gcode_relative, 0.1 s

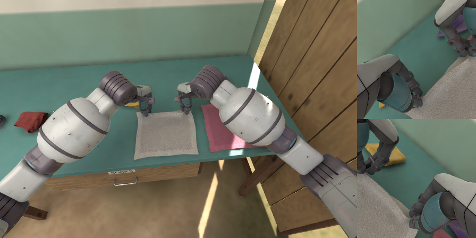R 700 -92 868, -3 -1 -100, 97 24 -3, 0, tips 22 44 155, 31 63 155, 6 60 154. L 699 81 869, -3 0 -100, -97 24 3, 0, tips 20 -49 154, 30 -69 155, 6 -66 155. Base. Head -6 52. Camera 184 -8 1450, 62 -6 -78, -10 -99 0

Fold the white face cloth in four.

T1 G91 G1 X-6.7 Y0.2 Z4.3
T2 G91 G1 X-6.6 Y0.1 Z4.5
